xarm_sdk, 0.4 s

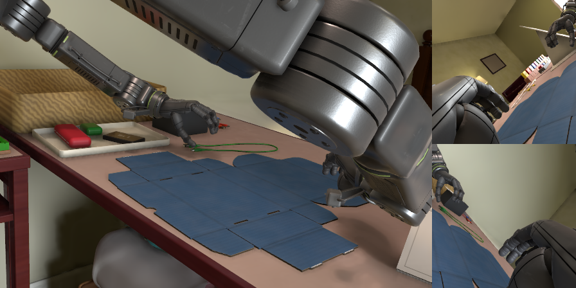R 607 -186 872, 33 57 -75, 39 65 66, 46, tips 12 10 105, 18 69 106, 3 69 105, -10 69 102, -23 71 92. L 610 184 858, 38 -55 -75, -43 61 -66, 46, tips 13 -10 104, 18 -69 105, 3 -69 105, -10 -69 102, -23 -71 92. Base. Camera -1 -614 1124, 61 74 -27, 79 -61 10
right.set_servo_cartesian([607.0, -185.8, 871.9, 139.0, -0.5, 149.1])
right.set_gripper_position(484)
right.move_thumb(12.4, 10.2, 104.6)
right.move_index(17.5, 68.8, 105.6)
right.move_middle(3.5, 68.7, 105.3)
right.move_ring(-10.4, 69.1, 102.3)
right.move_little(-22.9, 71.3, 91.9)
left.set_servo_cartesian([610.5, 183.9, 857.6, -138.4, -0.1, -145.3])
left.set_gripper_position(487)
left.move_thumb(12.8, -10.0, 104.1)
left.move_index(17.6, -68.6, 105.2)
left.move_middle(3.4, -68.8, 105.4)
left.move_ring(-10.4, -69.3, 102.2)
left.move_little(-22.8, -70.9, 91.5)
base.move(0.0, 0.0, 0.0)

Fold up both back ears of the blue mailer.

right.set_servo_cartesian([631.2, -175.3, 830.6, 138.0, -0.1, 150.6])
right.set_gripper_position(487)
right.move_thumb(12.5, 9.4, 104.6)
right.move_index(17.5, 69.0, 105.6)
right.move_ring(-10.4, 68.9, 102.2)
left.set_servo_cartesian([616.0, 177.9, 829.7, -138.2, -0.1, -145.5])
left.move_thumb(13.0, -9.6, 104.0)
left.move_index(17.6, -68.7, 105.1)
left.move_middle(3.4, -68.5, 105.8)
left.move_ring(-10.4, -69.7, 102.2)
